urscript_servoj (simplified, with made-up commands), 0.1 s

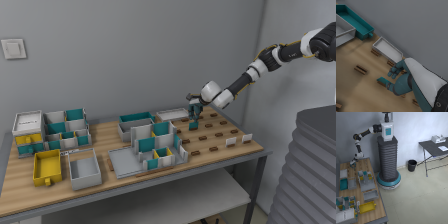R joints -36 65 97 20 -67 115, 248 -626 81, 0 0 -100, 4 -100 0, 16, tips 15 31 124, 24 62 125, 6 63 125, -10 41 66, -21 39 59. Torso joints 438. Base. Camera 797 409 692, -32 -84 -44, -94 35 3
servoj([-0.6287, 1.1402, 1.6951, 0.3516, -1.1739, 2.0100])
rq_move(212)
set_thumb([0.015, 0.031, 0.124])
set_index([0.024, 0.062, 0.125])
set_middle([0.006, 0.063, 0.125])
set_ring([-0.010, 0.041, 0.066])
set_little([-0.021, 0.039, 0.059])
set_torso([0.438])
set_base([0.000, 0.000, 0.0000])

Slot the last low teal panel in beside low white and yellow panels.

servoj([-0.5223, 1.0092, 1.6294, 0.2717, -1.2015, 1.8916])
rq_move(236)
set_thumb([0.015, 0.036, 0.124])
set_index([0.024, 0.057, 0.125])
set_middle([0.006, 0.058, 0.125])
set_base([0.000, 0.000, 0.0005])
